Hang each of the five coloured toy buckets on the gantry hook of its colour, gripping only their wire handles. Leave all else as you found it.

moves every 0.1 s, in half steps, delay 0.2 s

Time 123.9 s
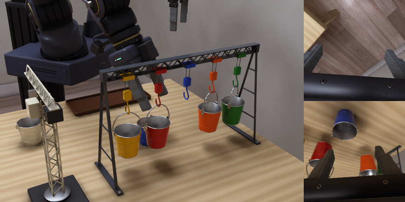C527 R502585415542588480542500591071e427494474 L522572528500600500533500594110e489487595

R482508496506484515500
R492502499
hold
hold
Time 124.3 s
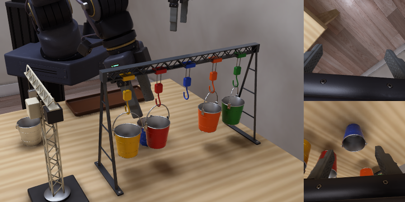C527 R497587413533594491528500596071e428497469 L522572528500600500533500594110e489487595

hold
R504512499
R511528498498500499500
R513534498
R511532499
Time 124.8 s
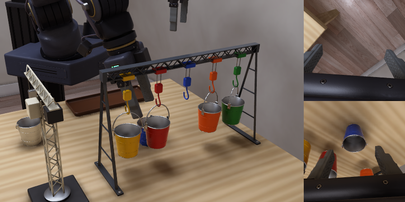C527 R498588413533594490528500596071e429498469 L522571528500600500533500594110e489487595

R507524498
R506516500
R502508501
hold
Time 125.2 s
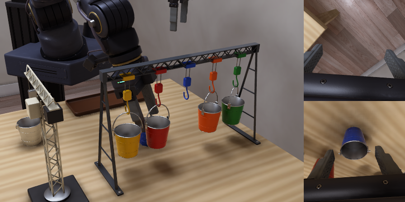C527 R500595412533594490528500596071e432501466 L522572528500600500533500594110e489487595

hold
R499496504500500500482
hold
hold
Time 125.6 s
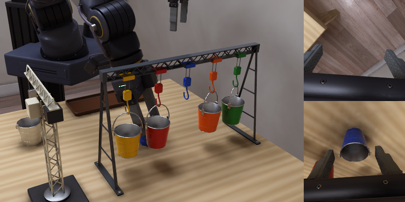C527 R501597412533594490528500596071e432502465 L522572528500600500533500594110e489487595

R499498502
hold
hold
hold
